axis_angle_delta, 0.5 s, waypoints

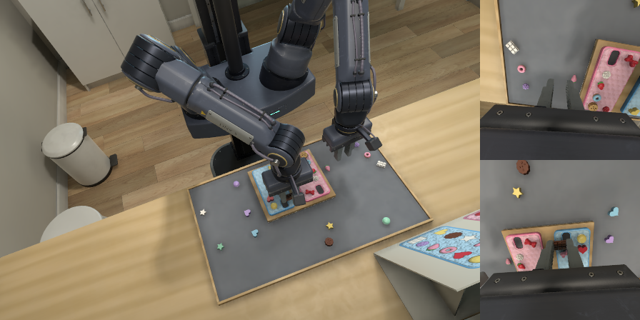R 511 -29 81, 0 0 -100, -1 -100 0, 22. L 450 155 80, -1 0 -100, 7 -100 0, 21. Base. Camera 880 -155 846, -57 5 -82, 31 94 -16

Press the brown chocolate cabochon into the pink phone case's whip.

right position: -5.1 6.0 -0.4; rotation: -0.01 0.00 1.00 24.4; gripper: 1.9
left position: 3.4 9.8 -3.8; rotation: 0.00 0.00 1.00 37.5
base: 0.0 0.0 0.0
